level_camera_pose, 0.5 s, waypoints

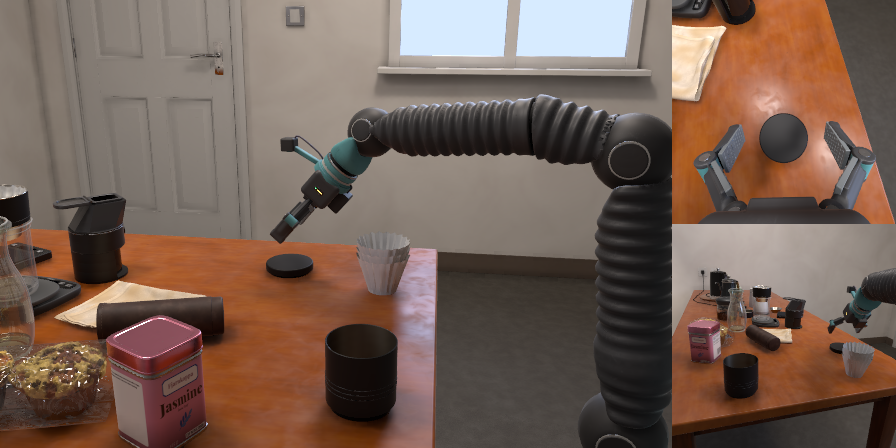R -88 354 1064, -63 76 17, 26 0 96, 96. Camera 430, 0 31 95, 100 0 0
R478588516437576517526500596096

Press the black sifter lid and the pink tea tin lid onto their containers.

R478604515
